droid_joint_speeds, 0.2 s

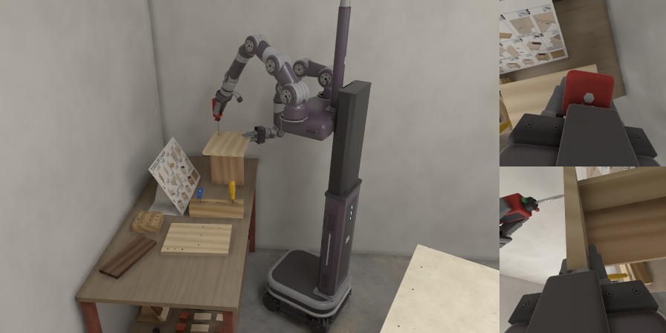R joints -1 80 47 53 -60 -90 90, 468 10 1030, 49 87 -1, 0 -1 -100, 22. L joints -14 44 10 89 -25 15 41, 596 79 1186, 43 0 -91, 7 -100 3, 46. Torso joints 976. Base. Camera -752 1712 1908, 51 -73 -45, -82 -57 0

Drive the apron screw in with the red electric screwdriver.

[0.00, 0.00, 0.00, 0.00, 0.00, 0.00, 0.00, 1.00, 0.00, 0.00, 0.00, 0.00, 0.00, 0.00, 0.00, 0.62, 0.000, 0.000, 0.000, 0.00]
